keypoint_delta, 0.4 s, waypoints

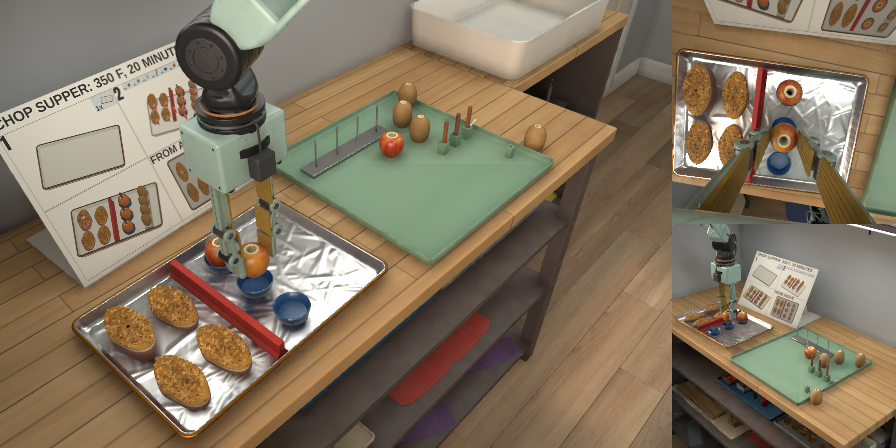R -139 640 687, 0 100 0, 66 0 75, 52. Camera 728, -1 65 76, 100 1 0

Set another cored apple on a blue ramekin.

R501531500503501504496501496
